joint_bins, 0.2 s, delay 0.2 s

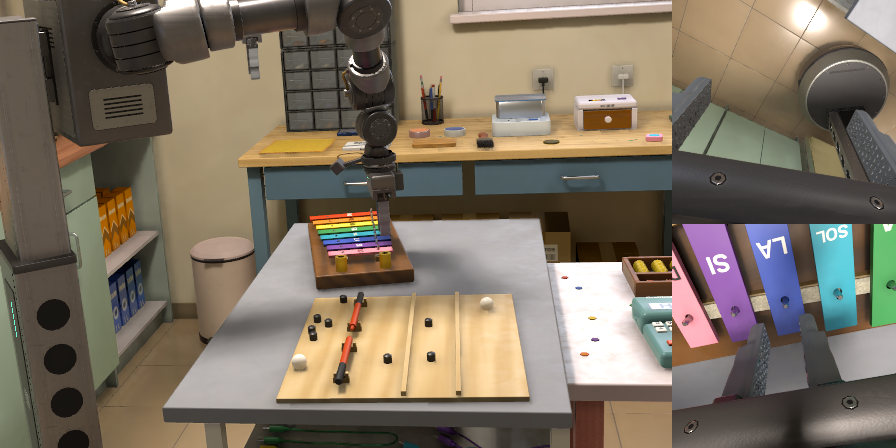R joints 99 18 -143 94 -40 4 -172, 534 -232 874, 2 -1 -100, 40 92 0, 26. L joints 129 38 -124 109 -72 26 136, 498 308 1155, 0 0 -100, -34 -94 0, 110. Torso joints 814. Base. Camera -386 -1871 1413, 43 86 -27, 89 -46 -7

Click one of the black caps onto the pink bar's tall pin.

118 157 149 149 106 109 137 57 127 129 127 128 129 127 127 255 130 128 128 128
